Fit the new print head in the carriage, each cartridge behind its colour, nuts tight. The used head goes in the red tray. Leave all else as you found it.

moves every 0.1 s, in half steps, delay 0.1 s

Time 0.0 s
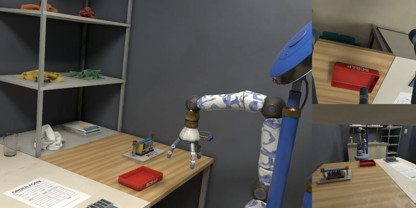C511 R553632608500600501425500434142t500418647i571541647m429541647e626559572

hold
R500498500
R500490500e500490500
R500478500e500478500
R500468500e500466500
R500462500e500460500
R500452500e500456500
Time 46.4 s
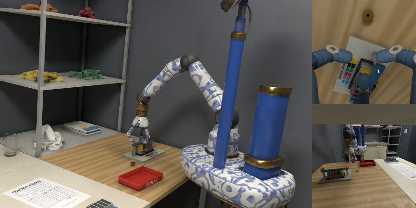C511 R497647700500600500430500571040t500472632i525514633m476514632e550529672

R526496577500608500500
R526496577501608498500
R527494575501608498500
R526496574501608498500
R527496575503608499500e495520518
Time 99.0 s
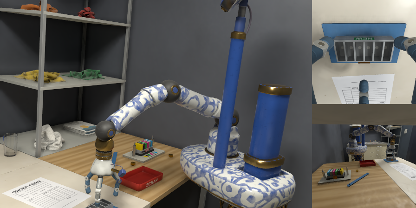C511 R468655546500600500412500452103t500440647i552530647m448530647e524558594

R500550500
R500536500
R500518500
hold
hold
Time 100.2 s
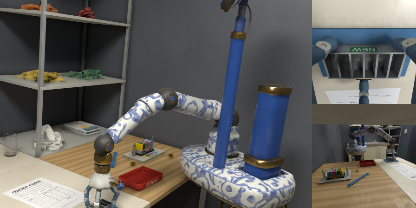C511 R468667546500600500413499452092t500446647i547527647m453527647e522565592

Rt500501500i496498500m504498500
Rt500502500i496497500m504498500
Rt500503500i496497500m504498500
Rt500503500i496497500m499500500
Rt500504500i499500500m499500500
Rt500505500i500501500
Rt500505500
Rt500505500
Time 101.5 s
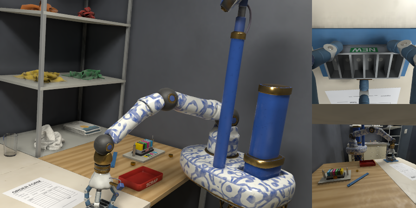C511 R468667546500600500413499452081t500454647i541523647m455526647e522565592

R502496501t500513498i486496498m519488497
R502484501i488500498
R502468504t500510498m517488497
R510458521i488501498
R519456544m517487497
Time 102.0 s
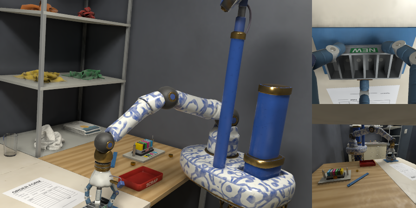C511 R468663546499600500413499452073t500459646i536518646m455527647e523560594

R531470573
R542486592
R546496602i488501498
R547498603
R547500603
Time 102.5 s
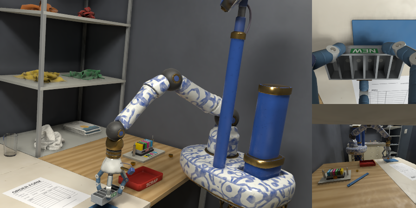C511 R476658565499600499413499451074t500459646i535519646m454526646e526544605

R545500603i489494497m520489497
R545498603
R545498603
R546498602i489498498m519489498
R546498602
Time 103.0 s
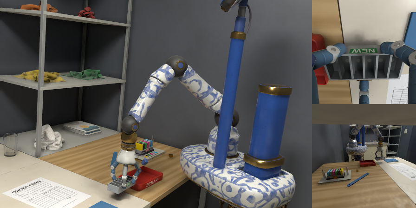C511 R490658594499600499413499451072t500460646i535516645m454527646e532530623

R547498603
R547500603i489501498m518488497
R546500602
R546500602
R545498603
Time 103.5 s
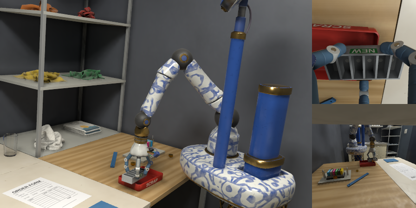C511 R501658618499600499413499451071t500460646i534517645m454526646e538524634

R545498603
R546500602
R546500602
R546500602i489502498m518487497
R546498602
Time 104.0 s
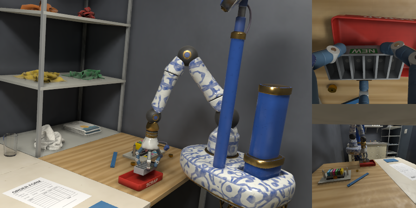C511 R513658645499600499413499451072t500460646i534517645m454526646e545521650

R546498602
R543498602
R543500602i491496498m520490498
R546500602
R546500602
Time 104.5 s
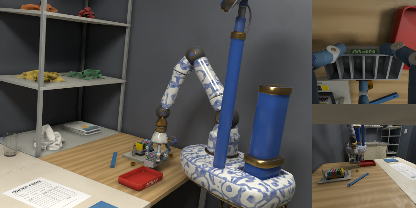C511 R526658675500600500413500451071t500460646i534516645m454526646e559521670

R544502601i490499498
R541514591i489500498m517488497
R533528577
R521538545
R508540517
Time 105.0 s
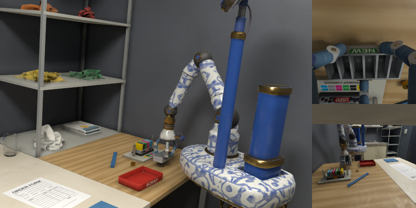C511 R536661697500600500413500451071t500460646i534516645m454526646e568526682

R500534500
R499524497i489501498m518487497
R501512498
R500504500
hold
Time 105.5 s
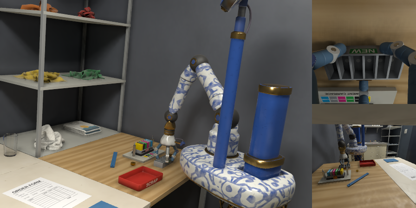C511 R537669699500600500413500451071t500460646i534516645m453526646e564531685

hold
hold
R500502500
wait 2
R500504500t500506499i493499499m513490499
Rt500502500i497500500m505497500
Rt500499500i501500500m499500500
Rt500499500i501501500m499501500
Rt500498500i502502500m499501500
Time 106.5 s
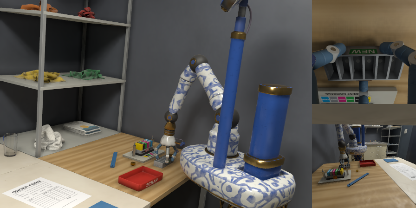C511 R537669699500600500413500452073t500459646i534516646m452527646e563531685

Rt500497500i502502500m499501500
Rt500492500i507505500m496502500
Rt500487501i513510501m491506501
Rm493504500
Rm498502500
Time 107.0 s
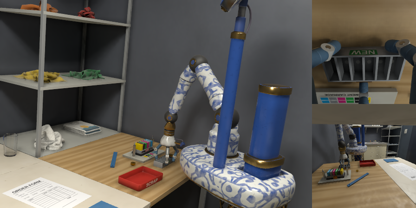C511 R537670699500600500413500451097t500447647i546525646m444532647e563531685

R500496500i503503500m502499500
R500478500t500499500m504498500
R500460500m504498500
R500450500m504498500
R500448500m504498500
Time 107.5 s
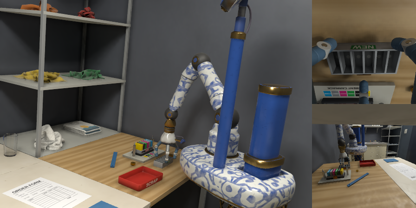C511 R537663699500600500413500452098t500444647i548527646m448530647e568527683

R496448507497502501500e543474492
R486452517494506501500
R470464545490514501500
R453476567484524502500
R442482584482530502500m501500500
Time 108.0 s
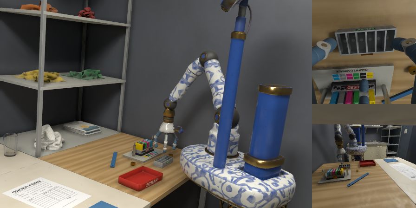C511 R532653705500600496409498458096t500444647i548527646m451528647e575524683

R441482590481532504500
R441482590481532507500
R439482589483532508500
R439482589483532508500
R444482585486530507500
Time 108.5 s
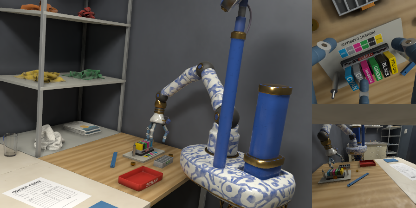C511 R515647729491597478401488490096t500444647i548527646m451528647e573543699

R458492568488524507500
R470502545494518506500
R485504523
hold
R499500502
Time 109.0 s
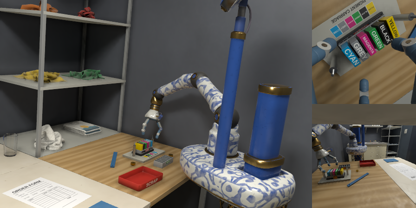C511 R508646740484595473401485504096t500444647i548527646m451528647e570554703

hold
R500500500
Rt500502500i497499500m502498500
R502506501499500502500t500507500i492496500m507496500
R500514500t500511500i489494500m510494500
